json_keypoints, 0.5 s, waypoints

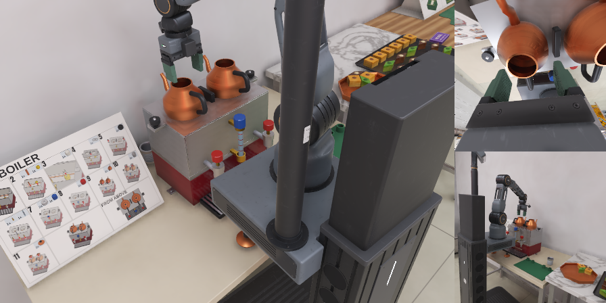R 416 94 1110, -4 -1 -100, 6 -100 1, 75. Base. Camera -422 564 1604, 63 -45 -63, -61 -79 -5
{"arm": {"points": [420.2, 95.6, 1230.3, 412.8, 141.8, 1110.0, 418.4, 46.6, 1110.9]}, "base": [0.0, 0.0, 0.000]}

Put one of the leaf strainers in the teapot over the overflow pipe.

{"arm": {"points": [401.1, -65.2, 1265.6, 413.7, -21.7, 1144.7, 382.4, -111.7, 1146.6]}}
